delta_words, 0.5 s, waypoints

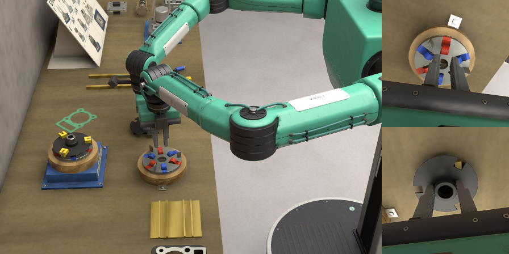R -152 1055 1438, 1 100 -1, -8 1 100, 36. L -95 1000 1266, 0 100 0, 98 0 18, 17. Camera 1082, -1 60 80, 100 1 0

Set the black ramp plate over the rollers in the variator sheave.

R right 1 up 22 near 3 tipaway 0 close 4 L right 58 up 20 near 98 tipaway 0 open 53
